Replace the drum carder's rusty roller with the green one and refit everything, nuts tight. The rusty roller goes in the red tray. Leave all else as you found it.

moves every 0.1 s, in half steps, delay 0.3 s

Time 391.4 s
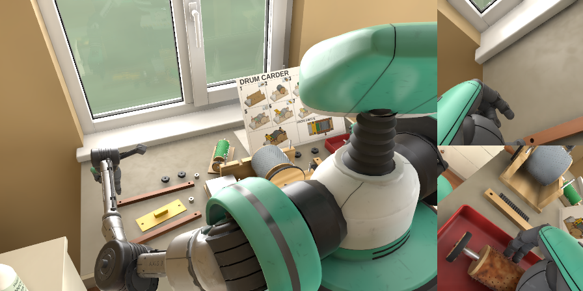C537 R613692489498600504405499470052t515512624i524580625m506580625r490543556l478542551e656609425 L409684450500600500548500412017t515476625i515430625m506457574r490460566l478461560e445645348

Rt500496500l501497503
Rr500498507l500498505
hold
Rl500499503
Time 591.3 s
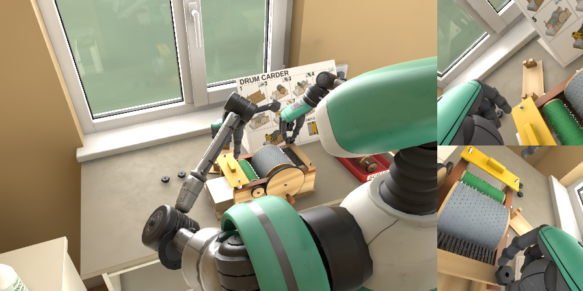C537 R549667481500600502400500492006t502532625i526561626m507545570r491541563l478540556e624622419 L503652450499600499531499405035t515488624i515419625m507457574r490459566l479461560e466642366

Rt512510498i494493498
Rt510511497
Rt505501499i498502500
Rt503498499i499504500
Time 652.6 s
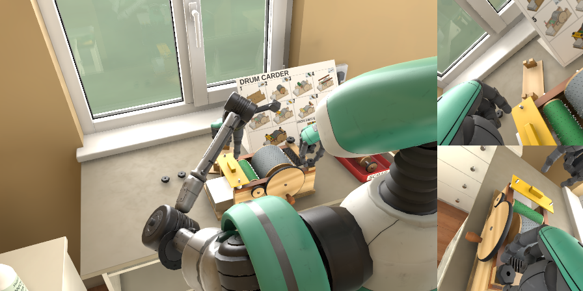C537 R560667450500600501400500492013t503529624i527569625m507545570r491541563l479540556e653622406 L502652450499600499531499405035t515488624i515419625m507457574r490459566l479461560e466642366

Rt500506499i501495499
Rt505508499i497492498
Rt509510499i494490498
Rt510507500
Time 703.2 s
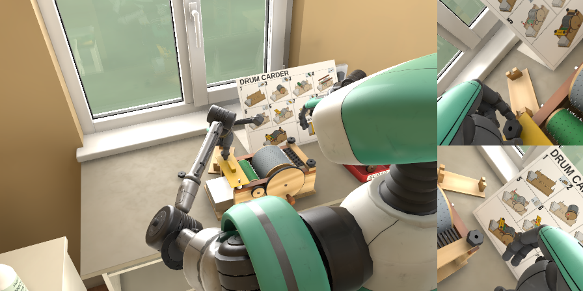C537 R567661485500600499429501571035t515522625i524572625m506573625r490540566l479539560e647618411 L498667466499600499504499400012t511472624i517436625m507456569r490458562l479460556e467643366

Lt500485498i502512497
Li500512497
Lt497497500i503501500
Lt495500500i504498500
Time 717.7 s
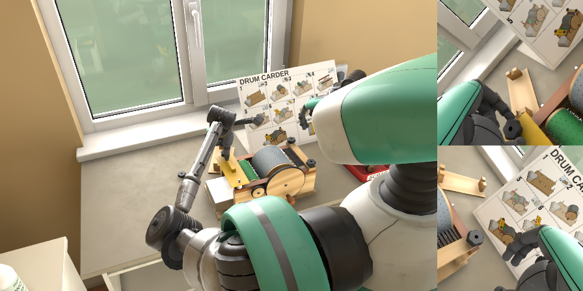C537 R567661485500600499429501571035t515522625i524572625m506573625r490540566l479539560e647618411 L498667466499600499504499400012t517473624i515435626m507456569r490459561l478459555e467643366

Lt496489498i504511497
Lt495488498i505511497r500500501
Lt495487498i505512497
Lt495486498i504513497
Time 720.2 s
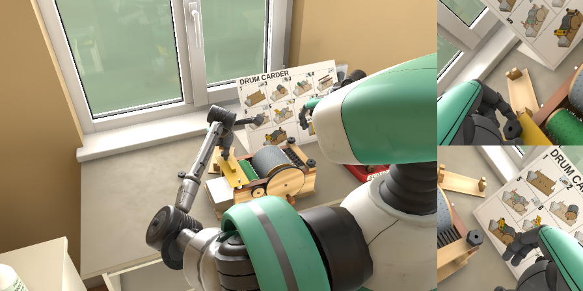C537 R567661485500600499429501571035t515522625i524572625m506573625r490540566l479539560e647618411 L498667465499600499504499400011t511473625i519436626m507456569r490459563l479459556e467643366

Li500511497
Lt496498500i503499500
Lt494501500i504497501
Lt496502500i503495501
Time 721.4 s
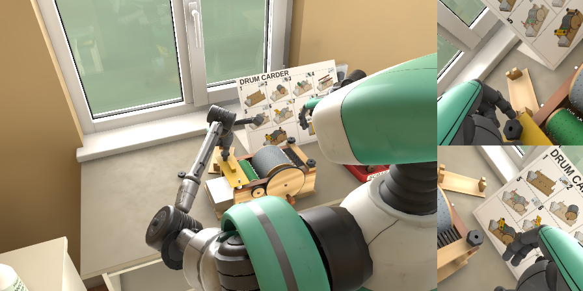C537 R567661485500600499429501571035t515522625i524572625m506573625r490540566l479539560e647618411 L498667466499600499504499400017t515476625i516431626m507456570r490459563l479459556e467643366

Lt497490498i502511498
Lt496489498i503511497
Lt496489498i505511497
Lt495487498i505512497
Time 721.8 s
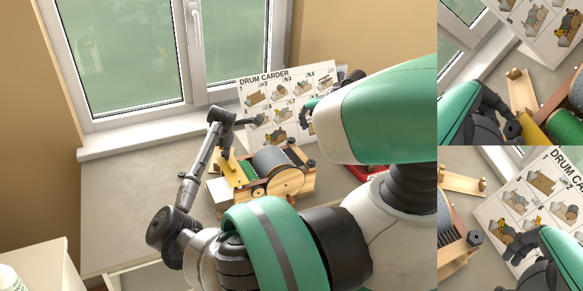C537 R567661485500600499429501571035t515522625i524572625m506573625r490540566l479539560e647618411 L498667466499600499504499400012t515473624i515435626m507456570r490459563l479459556e467643366

Lt495486498i505512497
Lt496485498i504513497
Lt498485498
Lt500485498i500512497
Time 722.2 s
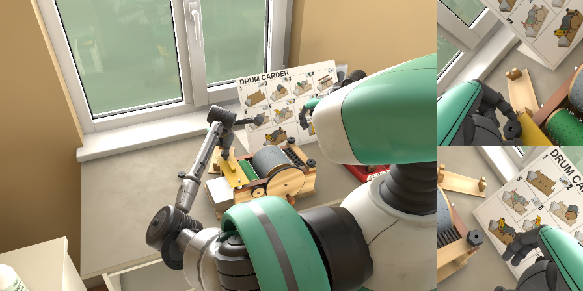C537 R567661485500600499429501571035t515522625i524572625m506573625r490540566l479539560e647618411 L498667465499600499504499400011t510472625i521437626m507456570r490459563l479459556e467643366

Lt496496500i503501500
Lt495499500i505498500
Lt496501499i505497500
Lt500503499i500494500
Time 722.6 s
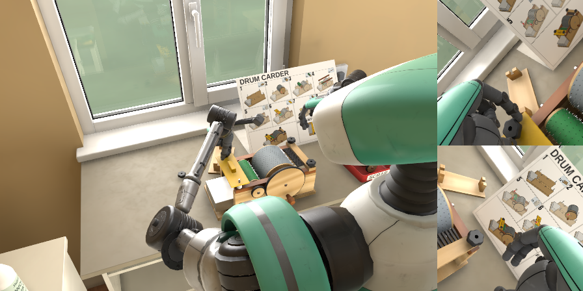C537 R567661485500600499429500571035t515522625i524572625m506573625r490540566l479539560e647618411 L498667465499600499504499400004t502468625i528442626m507456570r490459563l479459556e467643366

Lt508507500i492492500
Lt515508500i486492500
Lt516506500i485495500
Lt510500499i491501499
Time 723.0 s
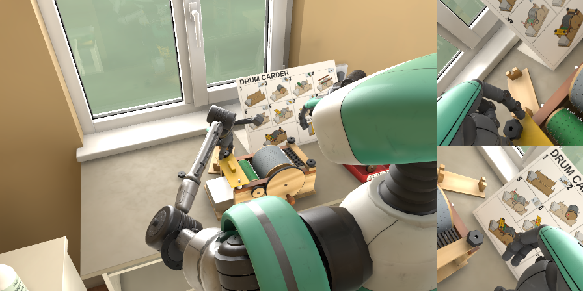C537 R567661485500600499429501571035t515522625i524572625m506573625r490540566l479539560e647618411 L498667466499600499504499400008t499470625i531437626m507456570r490459563l479459556e467643366

Lt505494499i497507499
Lt501488498i501512498
Lt498489498i502512498
hold
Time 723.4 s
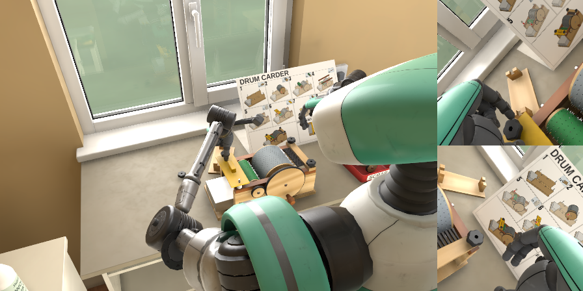C537 R567661485500600499429501571035t515522625i524572625m506573625r490540566l479539560e647618411 L498667466499600499504499400015t516474624i515433625m507456570r490459563l479459556e467643366

Lt497490498i502511497
Lt497489498i504511497
Lt495488498i505511497
Lt495487498i505512497
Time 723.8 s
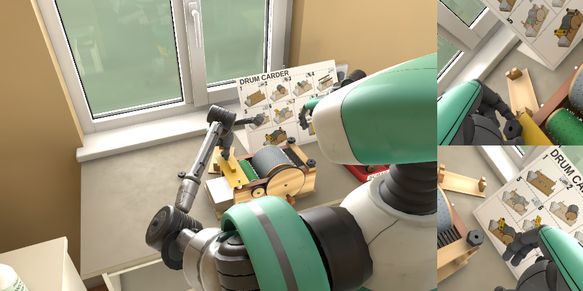C537 R567661485500600499429501571035t515522625i524572625m506573625r490540566l479539560e647618411 L498667466499600499504499400012t515473624i515435626m507456570r490459563l479459556e467643366

Lt496486498i505513497
Lt497485498i503513497
Lt499485498i501513497
Lt496496500i503502500
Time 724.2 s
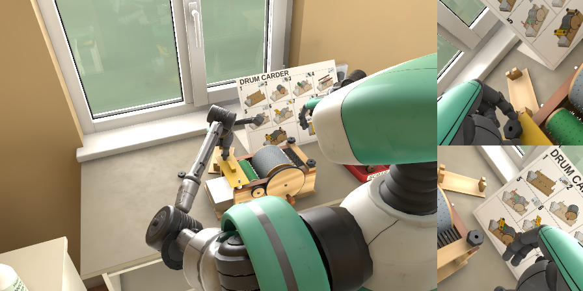C537 R567661485500600499429501571035t515522625i524572625m506573625r490540566l479539560e647618411 L498667465499600499504499400009t507471625i524438626m507456570r490459563l479459556e467643366

Lt496498500i504499500
Lt496500500i505497500
Lt498502499i502496500
Lt505506500i496493500
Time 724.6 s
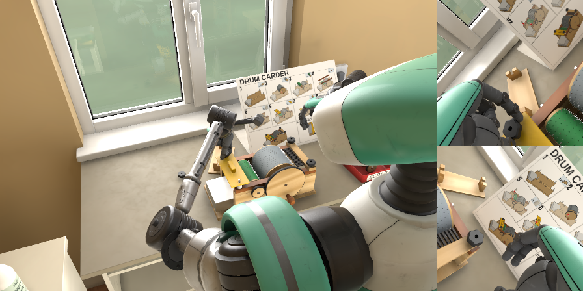C537 R567661485500600499429500571035t515522625i524572625m506573625r490540566l479539560e647618411 L498667465499600499504499400005t500469625i529442626m507456570r490459563l479459556e467643366

Lt513508500i488492500
Lt517507500i484493500
Lt513503499i488498500
Lt507496499i495504499
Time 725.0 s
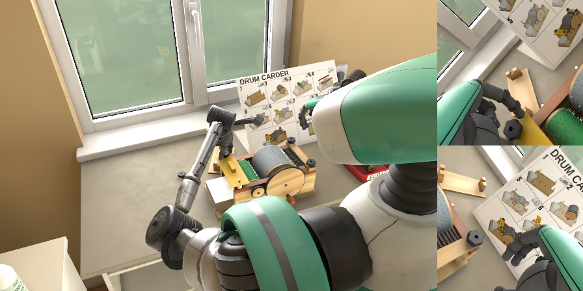C537 R567661485500600499429501571035t515522625i524572625m506573625r490540566l479539560e647618411 L498667466499600499504499400011t501472625i529436626m507456570r490459563l479459556e467643366

Lt502490498i500511498
Lt501487498i502513498
Lt498490498
Lt497490498
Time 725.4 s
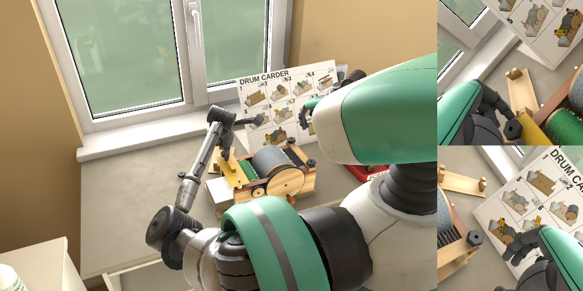C537 R567661485500600499429501571035t515522625i524572625m506573625r490540566l479539560e647618411 L498667466499600499504499400014t516474624i515434625m507456570r490459563l479459556e467643366

Lt496490498i503511497
Lt495489498i504511497
Lt495487498i505512497
Lt495486498i505512497
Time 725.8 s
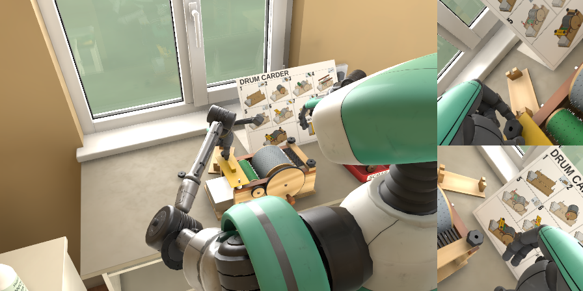C537 R567661485500600499429501571035t515522625i524572625m506573625r490540566l479539560e647618411 L498667466499600499504499400012t515473624i516435626m507456570r490459563l479459556e467643366

Lt496485498i504513497
Lt498485498i502513497
Lt500485498i500512497
Lt497497500i504500500
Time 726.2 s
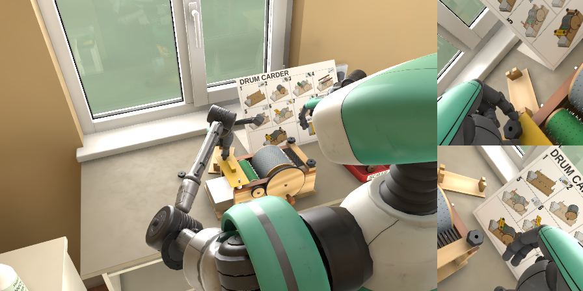C537 R567661485500600499429500571035t515522625i524572625m506573625r490540566l479539560e647618411 L498667465499600499504499400009t506471625i524438626m507456570r490459563l479459556e467643366

Lt495500500i505497500
Lt497502500i504496500
Lt502504499i499494500
Lt510508500i491492500
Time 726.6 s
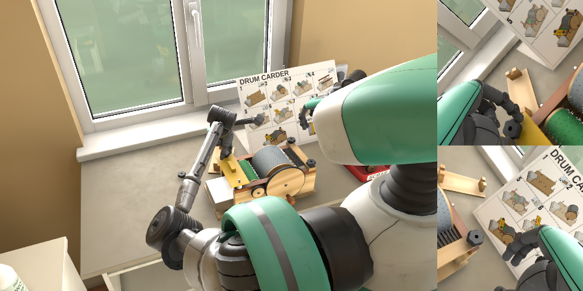C537 R567661485500600499429500571035t515522625i524572625m506573625r490540566l479539560e647618411 L498667465499600499504499400004t500468625i529442625m507456570r490459563l479459556e467643366

Lt516508500i485492500
Lt515506500i486495500
Lt509499499i492502500
Lt504492499i498509499
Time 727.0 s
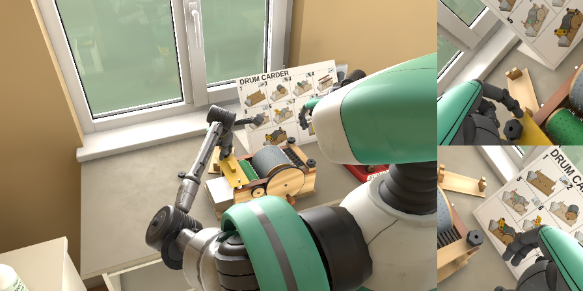C537 R567661485500600499429501571035t515522625i524572625m506573625r490540566l479539560e647618411 L498667466499600499504499400014t505474625i526434626m507456570r490459563l479459556e467643366

Lt501487498i501513498
Lt498489498i502512498
Lt497490498
Lt497490498i503511497
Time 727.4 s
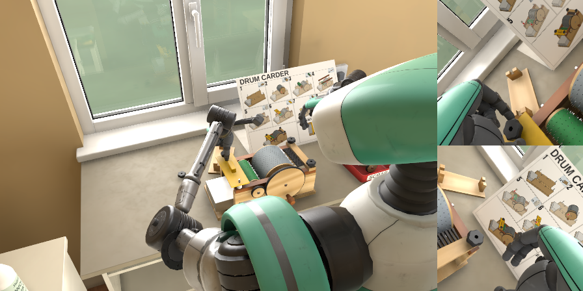C537 R567661485500600499429501571035t515522625i524572625m506573625r490540566l479539560e647618411 L498667466499600499504499400013t516473624i515435626m507456570r490459563l479459556e467643366

Lt496489498i504511497
Lt495488498i505512497
Lt495486498i505512497
Lt496485498i504513497
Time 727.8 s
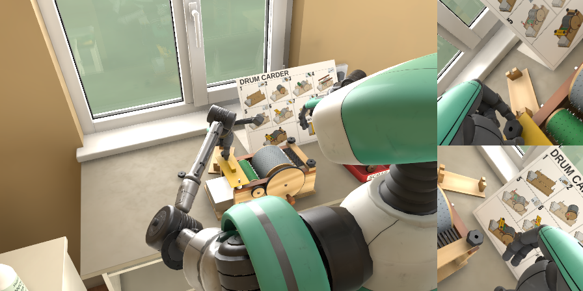C537 R567661485500600499429501571035t515522625i524572625m506573625r490540566l479539560e647618411 L498667466499600499504499400012t514473625i517436626m507456570r490459563l479459556e467643366

Lt498485498i503513497
Lt500485498
Lt497496500i503501500
Lt496499500i504498500
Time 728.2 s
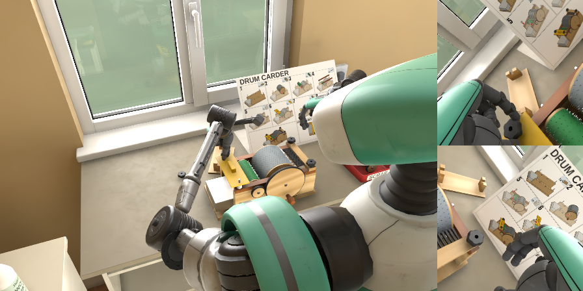C537 R567661485500600499429500571035t515522625i524572625m506573625r490540566l479539560e647618411 L498667465499600499504499400007t505470625i525440626m507456570r490459563l479459556e467643366

Lt495501500i504497500
Lt499503500i501495500
Lt507506500i494492500
Lt514508500i487492500
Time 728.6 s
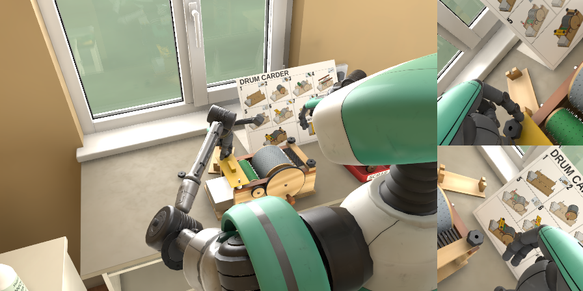C537 R567661485500600499429501571035t515522625i524572625m506573625r490540566l479539560e647618411 L498667465499600499504499400006t498469625i531440626m507456570r490459563l479459556e467643366

Lt517507499i485494500
Lt512502499i490499500
Lt506495499i496506499
Lt501489498i500512498
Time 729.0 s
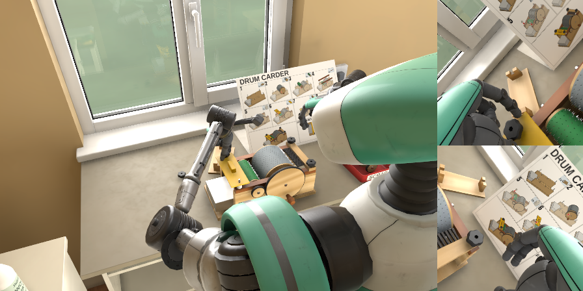C537 R567661485500600499429501571035t515522625i524572625m506573625r490540566l479539560e647618411 L498667466499600499504499400016t508475625i522432626m507456570r490459563l479459556e467643366

Lt500487498i501513498
Lt498490498
Lt497490498i503511497
Lt496489498i504511497
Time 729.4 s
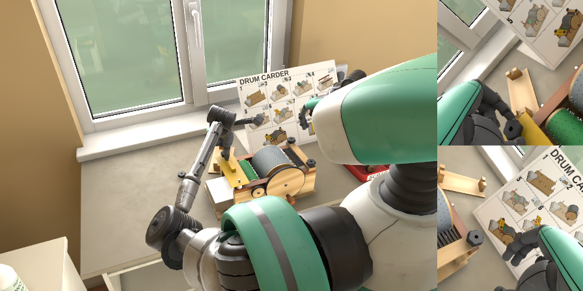C537 R567661485500600499429501571035t515522625i524572625m506573625r490540566l479539560e647618411 L498667466499600499504499400012t517473624i515435626m507456570r490459563l479459556e467643366

Lt495488498i505511497
Lt495487498i505512497
Lt495486498i504512497
Lt497485498i503513497
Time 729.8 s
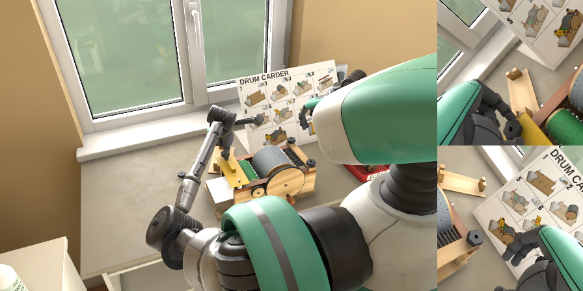C537 R567661485500600499429501571035t515522625i524572625m506573625r490540566l479539560e647618411 L498667466499600499504499400012t513473625i518436626m507456570r490459563l479459556e467643366

Lt499485498i502513497
Lt501485498
Lt496498500i504500500
Lt495501500i505496500
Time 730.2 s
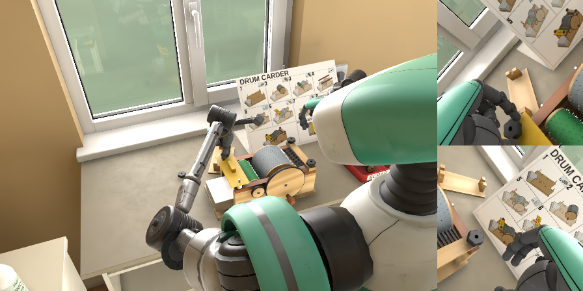C537 R567661485500600499429500571035t515522625i524572625m506573625r490540566l479539560e647618411 L498667465499600499504499400006t503469625i527441626m507456570r490459563l479459556e467643366

Lt497502499i503495500
Lt503505499i497493500
Lt511508500i489492500
Lt516508500i484493500
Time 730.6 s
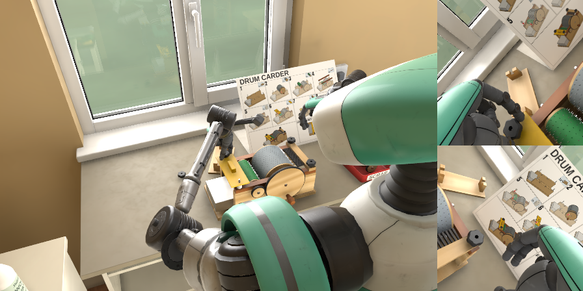C537 R567661485500600499429501571035t515522625i524572625m506573625r490540566l479539560e647618411 L498667465499600499504499400006t498469625i532440626m507456570r490459563l479459556e467643366

Lt514504500i487497500
Lt508497499i494503499
Lt503491499i499509499
Lt501487498i502513498
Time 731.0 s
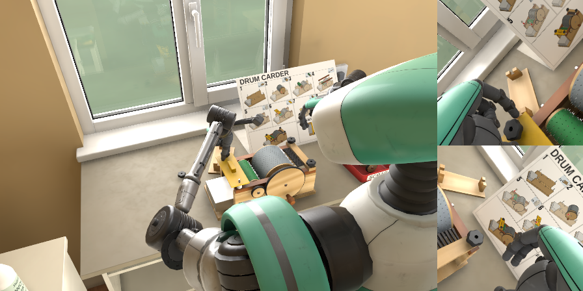C537 R567661485500600499429501571035t515522625i524572625m506573625r490540566l479539560e647618411 L498667466499600499504499400018t511476625i518431626m507456570r490459563l479459556e467643366

Lt498489498i502511498
Lt497490498
Lt497490498i503511497
Lt496489498i504511497
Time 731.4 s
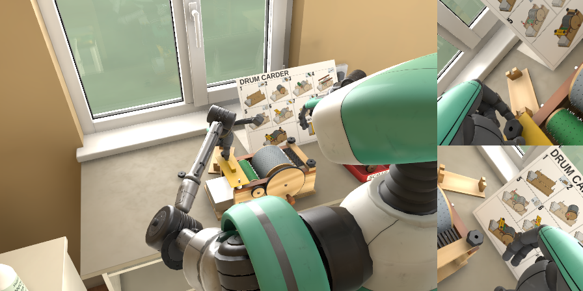C537 R567661485500600499429501571035t515522625i524572625m506573625r490540566l479539560e647618411 L498667466499600499504499400012t516473625i515435626m507456570r490459563l479459556e467643366

Lt495488498i505512497
Lt495486498i505512497
Lt496485498i504513497
Lt498485498i502513497
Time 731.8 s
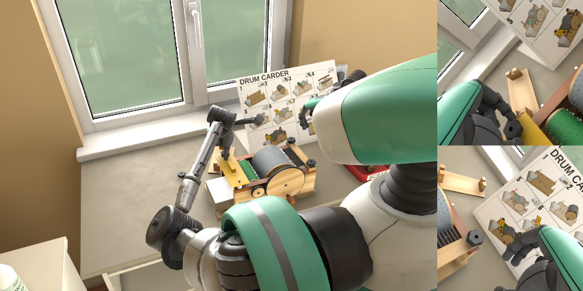C537 R567661485500600499429501571035t515522625i524572625m506573625r490540566l479539560e647618411 L498667466499600499504499400012t512473625i519436626m507456570r490459563l479459556e467643366

Lt500485498i500512497
Lt496497500i503501500
Lt496500500i505498500
Lt496501499i504496500
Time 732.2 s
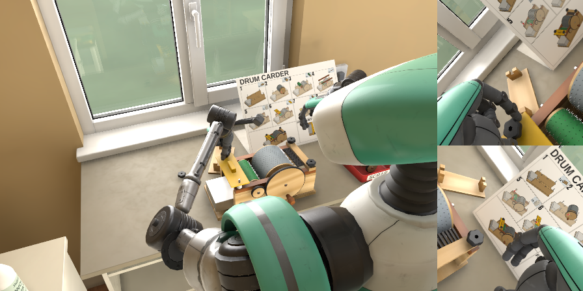C537 R567661485500600499429500571035t515522625i524572625m506573625r490540566l479539560e647618411 L498667465499600499504499400004t502468625i527442625m507456570r490459563l479459556e467643366

Lt501503499i500494500
Lt508507500i492492500
Lt515509500i486492500
Lt516506500i486495500
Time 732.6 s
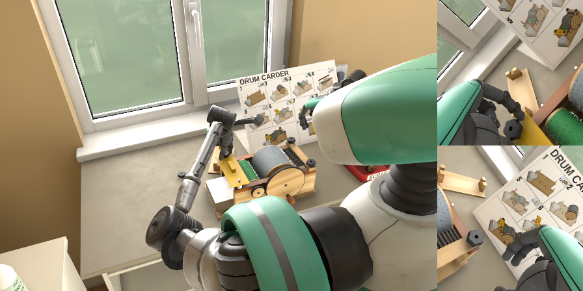C537 R567661485500600499429501571035t515522625i524572625m506573625r490540566l479539560e647618411 L498667466499600499504499400007t498469624i531438625m507456570r490459563l479459556e467643366

Lt510500500i491501500
Lt505493499i497507499
Lt502488498i501512498
Lt498489498i502512498
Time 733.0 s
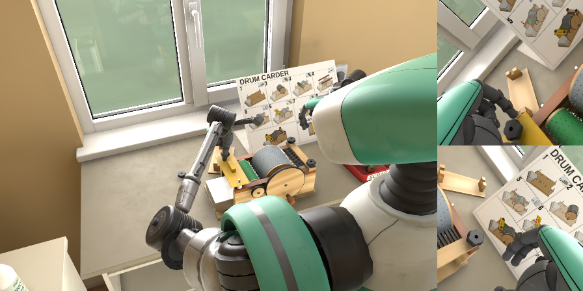C537 R567661485500600499429501571035t515522625i524572625m506573625r490540566l479539560e647618411 L498667466499600499504499400018t514477625i517431626m507456570r490459563l479459556e467643366

hold
Lt497490498i502511497
Lt496489498i503511497
Lt495488498i505511497
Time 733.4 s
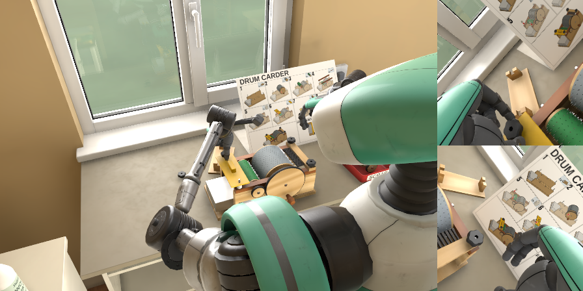C537 R567661485500600499429501571035t515522625i524572625m506573625r490540566l479539560e647618411 L498667466499600499504499400012t516473625i515435626m507456570r490459563l479459556e467643366

Lt495487498i505512497
Lt496486498i505513497
Lt497485498i503513497
Lt499485498i501513497
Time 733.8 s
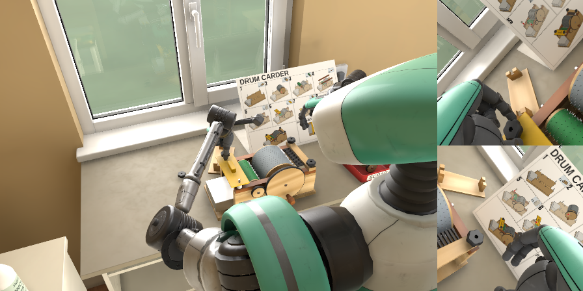C537 R567661485500600499429501571035t515522625i524572625m506573625r490540566l479539560e647618411 L498667466499600499504499400011t510472625i520436626m507456570r490459563l479459556e467643366

Lt496495500i504502500
Lt495498500i504499500
Lt495500499i505497500
Lt498502499i502496500
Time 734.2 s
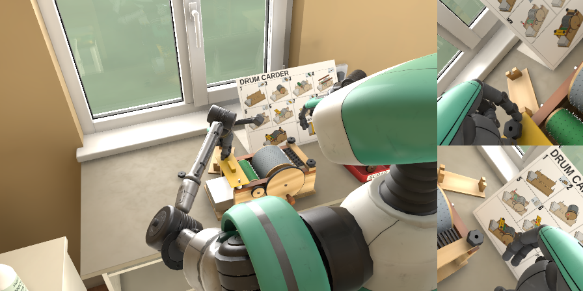C537 R567661485500600499429500571035t515522625i524572625m506573625r490540566l479539560e647618411 L498667465499600499504499400005t502469625i527442626m507456570r490459563l479459556e467643366

Lt505506500i495493500
Lt513508500i488492500
Lt517507500i484493500
Lt513503500i489498500
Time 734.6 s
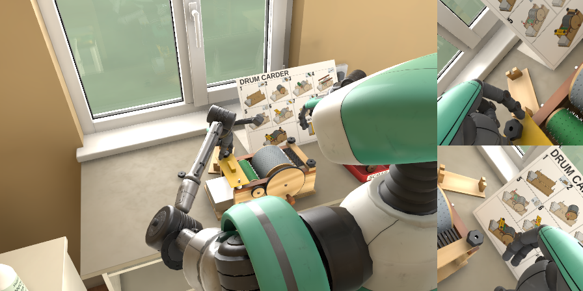C537 R567661485500600499429501571035t515522625i524572625m506573625r490540566l479539560e647618411 L498667466499600499504499400007t498469625i532438626m507456570r490459563l479459556e467643366

Lt507496499i495505499
Lt502490498i500511498
Lt501487498i502513498
Lt498490498
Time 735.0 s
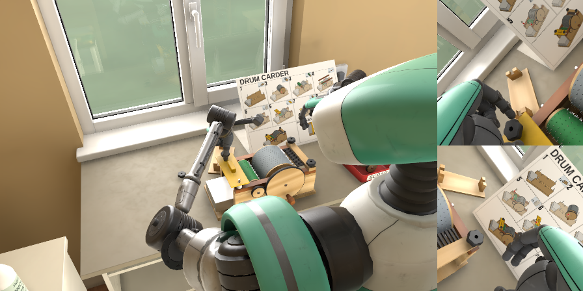C537 R567661485500600499429501571035t515522625i524572625m506573625r490540566l479539560e647618411 L498667466499600499504499400016t516476625i515432626m507456570r490459563l479459556e467643366

Lt497490498
Lt496490498i502511497
Lt496489498i503511497
Lt496488498i504512497
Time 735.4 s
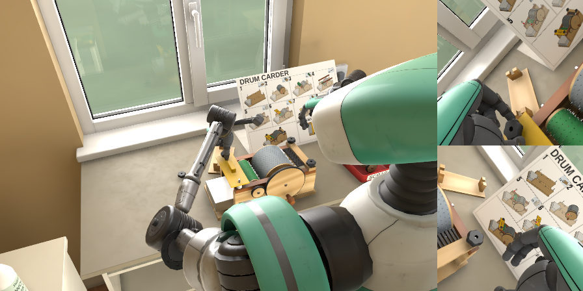C537 R567661485500600499429501571035t515522625i524572625m506573625r490540566l479539560e647618411 L498667466499600499504499400012t516473625i516435626m507456570r490459563l479459556e467643366

Lt496487498i505512497
Lt497487497
Lt498486497i503512496
Li501512496
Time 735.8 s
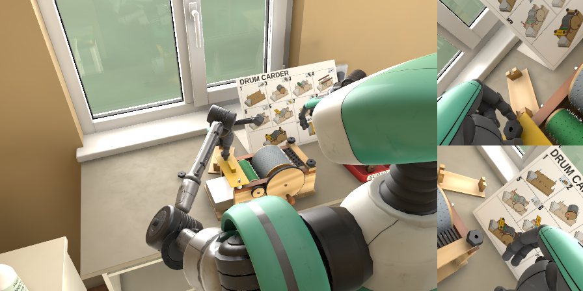C537 R567661485500600499429501571035t515522625i524572625m506573625r490540566l479539560e647618411 L498667466499600499504499400011t511472625i519436626m507456570r490459563l479459556e467643366

Lt496498500i503500500
Lt495501500i503497500
Lt496502500i503496500
Lt501504500i498495500
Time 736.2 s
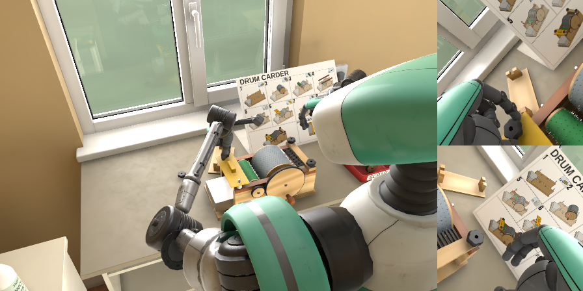C537 R567661485500600499429501571035t515522625i524572625m506573625r490540566l479539560e647618411 L498667465499600499505499400008t505471625i526439625m507456570r490459563l479459556e467643366

Lt508506500i492495500
Lt513505500i488496500
Lt513503500i490497500
Lt508498499i495502499
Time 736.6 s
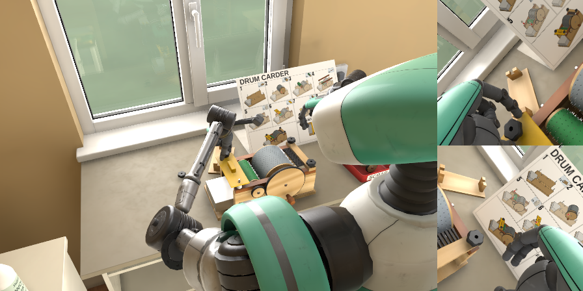C537 R567661485500600499429501571035t515522625i524572625m506573625r490540566l479539560e647618411 L498667466499600499504499400015t504474625i525433626m507456570r490459563l479459556e467643366

Lt503491499i499509499
Lt500487498i501513498
Lt497489498i501512498
hold
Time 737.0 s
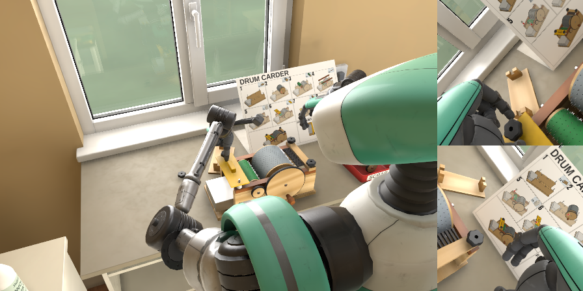C537 R567661485500600499429501571035t515522625i524572625m506573625r490540566l479539560e647618411 L498667466499600499504499400014t517474624i515434625m507456570r490459563l479459556e467643366

hold
Lt498490498
Li503510497
Lt497489497
Li503511497
hold
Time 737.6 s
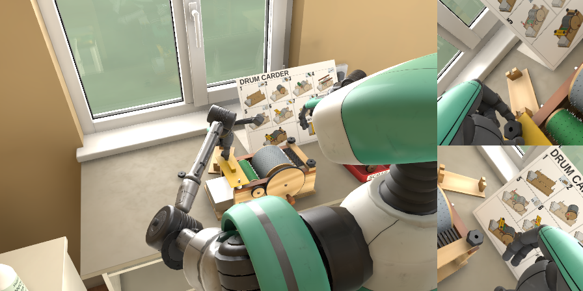C537 R567661485500600499429501571035t515522625i524572625m506573625r490540566l479539560e647618411 L498667466499600499504499400012t515473625i515435626m507456570r490459563l479459556e467643366

Lt497489498i502511497
Lt497500500i502500500
Lt497503500i502497500
Lt498504500i502496500
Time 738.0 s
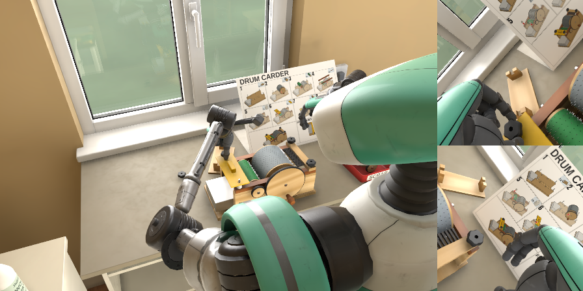C537 R567661485500600499429501571035t515522625i524572625m506573625r490540566l479539560e647618411 L498667466499600499505499400012t514473625i518436626m507456570r490459563l479459556e467643366

Li500497500
Lt502502500i497498500
Lt504501500i495499500
Lt506501500
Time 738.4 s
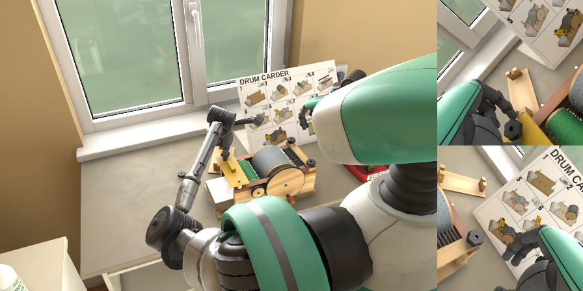C537 R567661485500600499429501571035t515522625i524572625m506573625r490540566l479539560e647618411 L498667466499600499504499400017t511476625i520432626m507456570r490459563l479459556e467643366

Lt504498500i498502500
Lt502493499i500507499
Lt500488498i501511498
Lt500488498i501512498
